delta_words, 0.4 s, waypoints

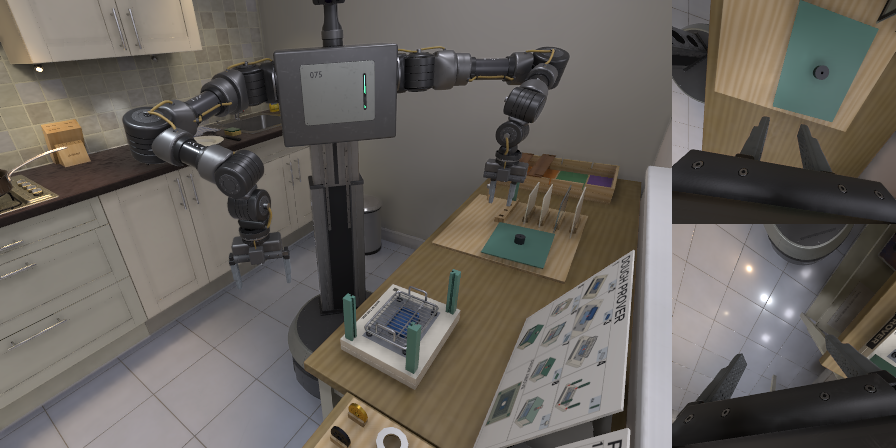R -209 528 716, 0 100 0, 99 0 13, 110. L 479 477 1001, -1 100 0, 84 0 -54, 40. Base. Camera 1413, -3 47 88, 100 6 0

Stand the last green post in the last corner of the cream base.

R right 0 L right 86 up 4 away 134 ccw 2 B500500500
